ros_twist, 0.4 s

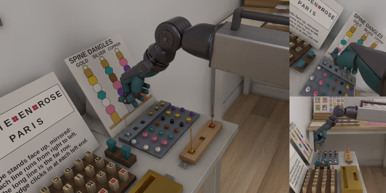R 748 375 907, -5 11 -99, 92 38 -1, 0, tips 44 72 93, 20 43 113, 6 31 96, -8 27 80, -18 28 68. Base. Camera 186 635 1300, 76 -39 -51, -51 -85 -11

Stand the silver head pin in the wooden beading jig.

twist: {linear: {x: 0.014, y: 0.025, z: -0.028}, angular: {x: 0.00, y: 0.00, z: 0.00}}
gripper: {position: 0.000}
thumb: {thumb_x: 0.000, thumb_y: 0.000, thumb_z: 0.000}
index: {index_x: 0.000, index_y: 0.000, index_z: 0.000}
middle: {middle_x: 0.000, middle_y: 0.000, middle_z: 0.000}
ring: {ring_x: 0.000, ring_y: 0.000, ring_z: 0.000}
little: {little_x: 0.000, little_y: 0.000, little_z: 0.000}
cmd_vel: {linear: {x: 0.000, y: 0.000}, angular: {z: 0.000}}
